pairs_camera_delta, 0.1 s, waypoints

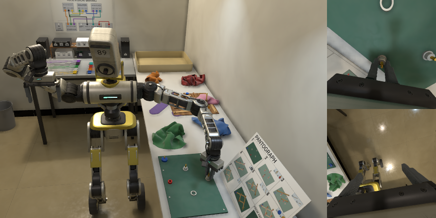R -519 -43 1160, -5 86 51, -99 3 -15, 110. L 233 338 1352, -5 86 51, -65 -41 64, 19. Base. Camera 999, 5 -86 -51

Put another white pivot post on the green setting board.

R: position x=-1 y=-1 z=+1 | L: position x=+0 y=+5 z=+3 rotation rx=+0.0 ry=+0.0 rz=-0.1 grip=-19 | base forward=+0 left=+0 turn_left=+0.0
